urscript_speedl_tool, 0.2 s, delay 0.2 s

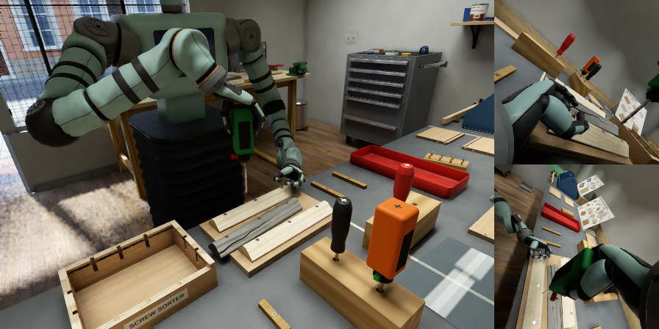R -21 207 620, 1 100 10, 100 -1 3, 37, tips 9 15 104, 18 63 105, 4 67 105. L 76 393 697, -68 -1 -74, -74 2 68, 6, tips 15 -26 90, 15 -52 91, 6 -37 59. Base. Camera 1251, -2 43 90, 100 5 0

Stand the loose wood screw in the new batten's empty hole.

speedl(in_tool([-0.002, 0.001, 0.001, 0.00, 0.00, 0.00]), a=5) # right
rq_move(185) # right
set_thumb([0.000, 0.000, 0.000]) # right
set_index([0.000, 0.000, 0.000]) # right
set_middle([0.000, 0.000, 0.000]) # right
speedl(in_tool([0.030, -0.002, 0.001, 0.01, 0.02, 0.01]), a=5) # left
rq_move(234) # left
set_thumb([0.000, 0.000, 0.000]) # left
set_index([0.000, 0.000, 0.000]) # left
set_middle([0.002, 0.002, 0.019]) # left
set_base([0.000, 0.000, 0.00])
